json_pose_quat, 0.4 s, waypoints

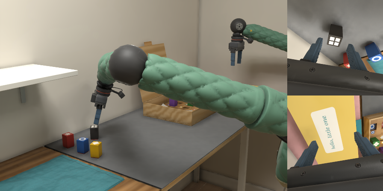R 605 -568 263, 0 0 -100, 0 100 0, 84. L 902 283 93, 20 17 -97, -65 76 0, 56. Base. Camera -120 1277 564, 59 -77 -25, -80 -60 -1
{"right": {"position": [0.605, -0.568, 0.263], "rotation": [0.002, 0.001, 1.000, 0.000], "gripper": 0.084}, "left": {"position": [0.902, 0.283, 0.093], "rotation": [0.122, -0.344, 0.930, 0.045], "gripper": 0.056}, "base": [0.000, 0.000, 0.000]}

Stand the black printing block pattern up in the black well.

{"right": {"position": [0.606, -0.568, 0.263]}, "left": {"position": [0.913, 0.291, 0.050]}}
